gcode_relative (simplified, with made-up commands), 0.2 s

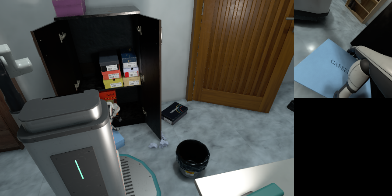R 679 -34 72, 2 -5 -100, -37 93 -5, 136, tips 21 -47 153, 30 172 161, 6 171 163, -18 170 159, -40 164 133. Base. Camera -599 -133 1315, 81 -19 -56, -26 -97 -5

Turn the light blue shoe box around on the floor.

G91 G1 X0.0 Y0.0 Z1.1 A0.0 B0.0 C0.0 S136.0
M100 (thumb) -0.3 -2.3 -1.5
M100 (index) 0.0 2.3 -2.5
M100 (middle) 0.0 2.7 -2.4
M100 (ring) 0.0 2.7 -1.9
M100 (little) -0.8 2.6 -2.5
